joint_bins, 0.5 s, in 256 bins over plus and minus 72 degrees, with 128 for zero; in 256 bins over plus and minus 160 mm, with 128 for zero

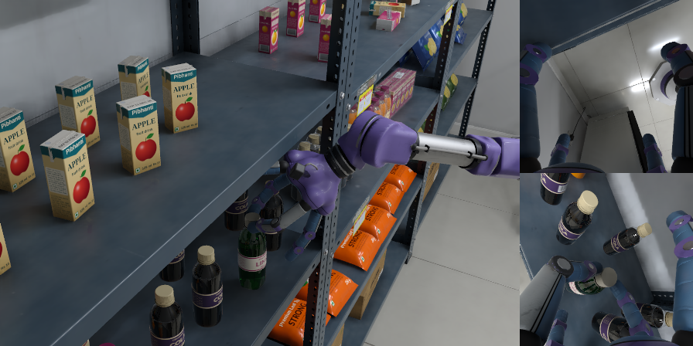R joints 0 54 118 62 -67 126, 645 -404 161, 77 11 -63, 14 -99 1, 23, tips 0 -22 178, 117 0 177, 0 21 177, -116 0 176. L joints 49 0 55 48 -131 138, 736 258 29, 0 0 -100, 0 -100 0, 195, tips 0 110 179, 110 0 179, 0 -110 179, -110 0 179. Camera 579 503 800, 6 -86 -51, -100 -8 2

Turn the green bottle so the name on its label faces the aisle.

126 135 123 143 141 107 11 128 128 128 128 128 128 128 128 128 128 128 128 128 128 128 128 128 128 255 128 128 128 128 128 128 128 128 128 128 128 128
